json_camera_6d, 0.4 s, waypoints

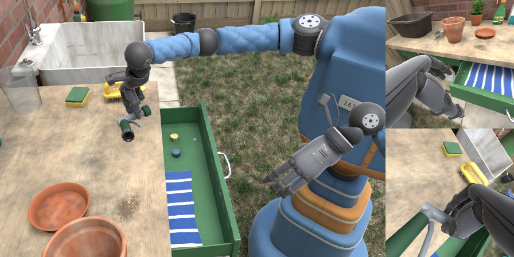R -180 -49 974, 14 87 47, -51 -34 79, 17, tips 16 28 123, 25 61 125, 6 62 124, -13 42 57. L 220 105 769, -36 46 81, 68 -47 56, 76, tips 17 -2 124, 28 -95 126, 6 -96 125, -17 -96 121. Camera 853, 2 -77 -64
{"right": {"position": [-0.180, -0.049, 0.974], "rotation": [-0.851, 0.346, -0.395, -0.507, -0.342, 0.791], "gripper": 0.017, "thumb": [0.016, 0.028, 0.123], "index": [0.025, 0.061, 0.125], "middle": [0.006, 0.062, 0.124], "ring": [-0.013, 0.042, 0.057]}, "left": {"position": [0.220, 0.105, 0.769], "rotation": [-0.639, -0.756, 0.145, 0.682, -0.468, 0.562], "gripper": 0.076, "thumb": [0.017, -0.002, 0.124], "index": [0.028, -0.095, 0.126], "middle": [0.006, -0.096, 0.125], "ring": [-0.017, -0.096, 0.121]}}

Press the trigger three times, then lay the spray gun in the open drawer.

{"right": {"position": [-0.124, -0.031, 0.915], "rotation": [-0.763, 0.404, -0.505, -0.579, -0.079, 0.812], "gripper": 0.003, "thumb": [0.021, 0.065, 0.106], "index": [0.023, 0.039, 0.116], "middle": [0.006, 0.044, 0.116], "ring": [-0.013, 0.042, 0.056]}, "left": {"position": [0.185, 0.084, 0.730], "rotation": [-0.469, -0.880, -0.077, 0.719, -0.431, 0.545], "gripper": 0.082, "thumb": [0.017, 0.002, 0.124], "index": [0.028, -0.095, 0.125], "middle": [0.006, -0.096, 0.124], "ring": [-0.017, -0.096, 0.121]}}
